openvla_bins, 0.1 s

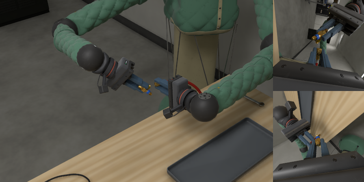R 22 -13 1139, 82 45 34, -56 54 63, 15. L 78 -25 1150, -62 -36 70, -9 -85 -52, 15. Camera 1663, -5 -80 -60

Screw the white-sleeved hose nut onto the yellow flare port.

128 128 128 158 138 148 0 128 128 128 128 128 129 1
